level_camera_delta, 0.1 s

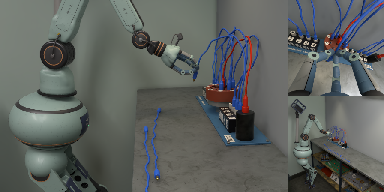R 199 241 1336, 86 50 -4, -12 12 -98, 1, tips 0 -13 147, 5 4 146, -5 3 143. Base. Camera 432, -1 25 97, 100 5 0

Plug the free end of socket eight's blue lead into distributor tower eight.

R512492485492497483506t500519489i478487483m515491489
